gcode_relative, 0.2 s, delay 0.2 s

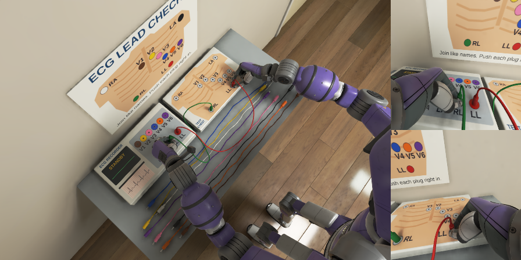R 616 -237 52, 21 56 -80, 93 -38 -2, 0, tips 17 36 124, 16 55 126, 7 45 63, -10 44 56. L 650 119 67, 24 -54 -81, -93 -38 -2, 0, tips 17 -37 124, 17 -57 125, 7 -45 63, -10 -43 56. Base. Camera 401 243 1054, 20 -21 -96, -75 -66 -1

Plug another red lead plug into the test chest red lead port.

T1 G91 G1 X0.2 Y-1.2 Z4.4
T1 M100 (thumb) 1.1 -16.2 5.6
T1 M100 (index) -2.8 16.0 6.2
T2 G91 G1 X0.2 Y0.7 Z4.4
T2 M100 (thumb) 0.1 14.9 4.8
T2 M100 (index) -1.8 -15.5 5.7
